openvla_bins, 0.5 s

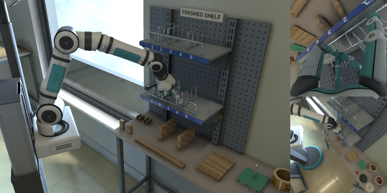R 140 -8 1411, 36 61 71, 60 -73 33, 3, tips 0 -8 132, 99 -32 140, 7 8 133, -7 8 133, -99 -32 140. Base. Camera 988, 0 -89 -46

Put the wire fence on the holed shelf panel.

128 129 129 128 128 128 0 128 130 127 123 130 131 127 126 126 129 126 127 134 130 131 128 128 128
